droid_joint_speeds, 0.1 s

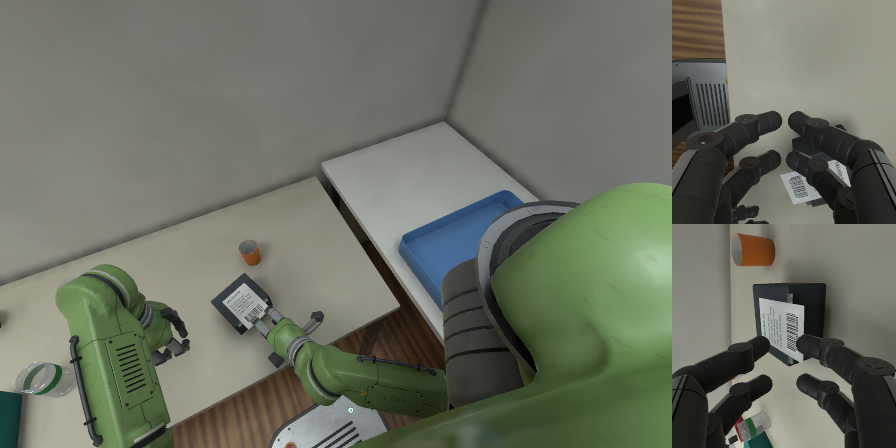R joints -52 -32 1 124 129 57 29, 374 3 136, 77 28 -57, -53 -20 -82, 20, tips 19 -18 146, 18 18 147, -18 18 147, -18 -18 147. L joints -1 -42 85 66 126 140 -53, 410 190 191, 0 0 -100, 100 -1 0, 4, tips 19 10 147, 18 -10 147, -18 -10 147, -18 10 147. Torso joints 753. Base. Camera 95 -35 852, 52 -28 -81, -48 -88 0

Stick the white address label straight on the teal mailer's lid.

[-0.18, 0.08, -0.28, -0.34, -0.90, -0.67, 1.30, 0.90, 0.000, 0.000, -0.010, 0.000, -0.020, -0.020, 0.000, -0.020, -0.020, 0.000, 0.020, -0.020, 0.00, 0.00, 0.00, 0.00, 0.00, 0.00, 0.00, 0.97, 0.000, 0.000, 0.000, 0.000, 0.000, 0.000, 0.000, 0.000, 0.000, 0.000, 0.000, 0.000, 0.000, 0.000, 0.000, 0.00]
